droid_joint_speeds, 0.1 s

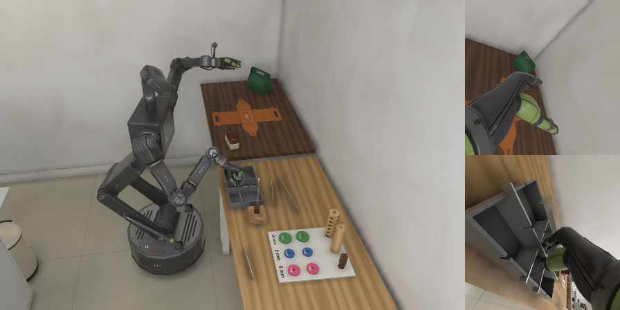R joints 28 17 -40 116 -12 -98 7, 495 -152 44, 23 -52 -82, 95 32 7, 0, tips 14 41 124, 23 53 126, 6 53 125, -10 39 58, -22 42 51. L joints 6 101 30 124 -128 91 -20, 440 473 452, 97 3 -24, 10 -97 24, 96, tips 15 12 123, 21 -106 124, 4 -106 125, -13 -107 122, -28 -104 102. Torso joints 344. Base. Camera 618 -1647 1441, -8 78 -62, 99 10 1

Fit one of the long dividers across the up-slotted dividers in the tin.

[-0.05, 0.01, -0.02, -0.03, -0.03, 0.07, 0.04, 1.00, 0.000, 0.000, 0.000, 0.000, 0.000, 0.000, 0.000, 0.000, 0.000, 0.000, 0.000, 0.000, 0.000, 0.000, 0.000, 0.00, 0.00, 0.00, 0.00, 0.00, 0.00, 0.00, 0.00, 0.000, 0.000, 0.000, 0.000, 0.000, 0.000, 0.000, 0.000, 0.000, 0.000, 0.000, 0.000, 0.000, 0.000, 0.000, 0.000, 0.000, 0.000, 0.00]
